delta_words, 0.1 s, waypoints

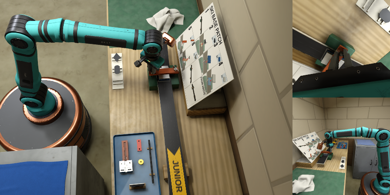R 25 1140 734, 0 100 0, -77 0 63, 16. Base. Camera 1247, 0 89 45, 100 0 0

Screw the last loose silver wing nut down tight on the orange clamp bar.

R right 0 tipaway 0 close 7 B500500500
